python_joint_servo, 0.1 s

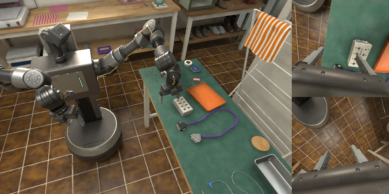R joints 139 1 -110 92 -53 45 -146, 463 44 158, 2 19 -98, 36 92 19, 67. L joints -12 131 5 98 -72 37 114, 404 574 97, 1 0 -100, -5 100 0, 102. Torso joints 483. Camera 1001 245 859, -64 19 -74, 29 96 0
right.servo_j([2.420, 0.018, -1.917, 1.612, -0.926, 0.786, -2.544])
right.gripper.move(0.067)
left.servo_j([-0.215, 2.278, 0.086, 1.716, -1.251, 0.650, 1.994])
left.gripper.move(0.102)
torso.move(0.483)

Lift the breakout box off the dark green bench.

right.servo_j([2.288, 0.091, -1.778, 1.657, -0.892, 0.597, -2.155])
right.gripper.move(0.068)
left.servo_j([-0.300, 2.262, 0.017, 1.513, -1.221, 0.665, 1.857])
